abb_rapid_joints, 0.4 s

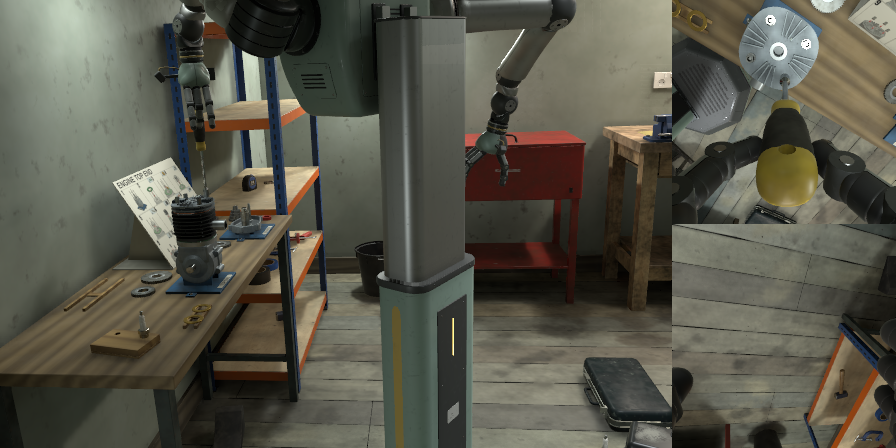R joints 84 137 -120 105 -45 7 6, 94 -634 202, 26 5 -96, 62 76 21, 117, tips 0 -68 145, 23 67 147, 0 67 147, -23 67 147. L joints 127 8 -128 94 -56 34 -35, 543 44 438, 1 0 -100, 87 -49 0, 25, tips 0 24 144, 23 -81 144, 0 -19 146, -23 -78 145. Torso joints 920. Base. Camera -784 1033 596, 64 -72 -27, -76 -65 -5
T_ROB_R: MoveAbsJ [84.0,136.8,-120.1,105.0,-44.5,6.9,6.1], vmax, fine, tool0;
T_ROB_R: g_MoveTo 117.3;
T_ROB_R: Set_thumb [0.0,-68.3,145.1];
T_ROB_R: Set_index [23.0,66.6,147.1];
T_ROB_R: Set_middle [0.0,66.7,146.7];
T_ROB_R: Set_ring [-23.0,67.1,146.8];
T_ROB_L: MoveAbsJ [127.1,8.2,-127.7,94.5,-55.8,33.7,-35.0], vmax, fine, tool0;
T_ROB_L: g_MoveTo 25.3;
T_ROB_L: Set_thumb [0.0,23.8,144.2];
T_ROB_L: Set_index [23.0,-81.0,144.3];
T_ROB_L: Set_middle [0.0,-19.2,146.1];
T_ROB_L: Set_ring [-23.0,-78.5,144.6];
Set_torso [919.9];
Set_base [0.0,0.0,0.0];

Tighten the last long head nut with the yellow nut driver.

T_ROB_R: g_MoveTo 117.7;
T_ROB_R: Set_thumb [0.0,-69.2,145.1];
T_ROB_R: Set_index [23.0,65.9,147.2];
T_ROB_R: Set_middle [0.0,66.5,147.1];
T_ROB_R: Set_ring [-23.0,66.2,146.8];
T_ROB_L: MoveAbsJ [129.6,9.8,-125.9,96.3,-58.0,35.3,-32.0], vmax, fine, tool0;
T_ROB_L: g_MoveTo 10.6;
T_ROB_L: Set_thumb [0.0,-2.2,132.7];
T_ROB_L: Set_index [23.0,-81.3,144.2];
T_ROB_L: Set_middle [0.0,19.1,124.4];
T_ROB_L: Set_ring [-23.0,-78.6,144.5];
